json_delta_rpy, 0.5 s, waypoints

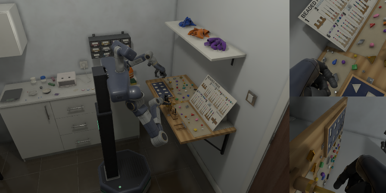R 436 13 961, 88 0 -48, 1 100 2, 5, tips 15 32 124, 16 62 124, 6 43 73, -10 40 66, -22 39 59. L 442 260 1064, 0 0 -100, -87 50 0, 13, tips 17 -27 107, 17 -67 108, 6 -43 74, -10 -40 66, -21 -39 59. Base. Camera -193 -1367 2062, 24 79 -57, 96 -29 0

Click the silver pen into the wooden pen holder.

{"right": {"position": {"x": -27.4, "y": -50.5, "z": 6.6}, "rotation": {"roll": 11.4, "pitch": 10.0, "yaw": -7.9}, "grip": 0.07, "thumb": {"thumb_x": 0.3, "thumb_y": -1.5, "thumb_z": 1.0}, "index": {"index_x": -0.2, "index_y": 1.3, "index_z": 1.1}, "middle": {"middle_x": 0.1, "middle_y": -0.2, "middle_z": 1.1}, "ring": {"ring_x": 0.0, "ring_y": 0.0, "ring_z": 0.1}, "little": {"little_x": 0.4, "little_y": 0.0, "little_z": 0.5}}, "left": {"position": {"x": -0.5, "y": -0.2, "z": 0.2}, "thumb": {"thumb_x": 0.0, "thumb_y": 0.1, "thumb_z": 0.0}, "index": {"index_x": -0.4, "index_y": -0.1, "index_z": 0.0}, "middle": {"middle_x": 0.0, "middle_y": 0.0, "middle_z": 0.1}, "ring": {"ring_x": 0.0, "ring_y": -0.1, "ring_z": 0.2}, "little": {"little_x": 0.6, "little_y": 0.0, "little_z": 0.7}}, "base": {"forward": -0.1, "left": 0.1, "turn_left": 0.0}}
